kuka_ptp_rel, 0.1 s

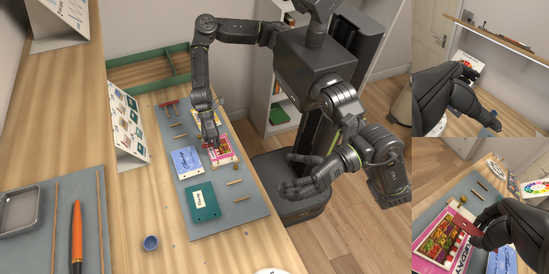R joints 104 20 -120 100 122 -27 -30, 453 57 74, -2 4 -100, 3 100 4, 16, tips 12 24 105, 20 52 106, 6 53 105, -9 35 49, -18 34 44. L joints -10 65 69 123 78 -79 81, 397 455 410, 72 -56 -41, -64 -76 -8, 81, tips 13 10 103, 18 -89 104, 3 -90 105, -11 -90 102, -24 -88 86. Torso joints 635. Base. Camera 631 736 946, -13 -63 -76, -95 29 -7

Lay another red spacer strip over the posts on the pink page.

R: PTP_REL {A1 0.22, A2 -2.48, A3 -0.25, A4 -0.55, A5 -1.31, A6 1.09, A7 3.05}
R: GRIP(1.3)
L: PTP_REL {A1 -0.03, A2 -0.06, A3 -0.04, A4 0.14, A5 -0.07, A6 0.03, A7 0.06}
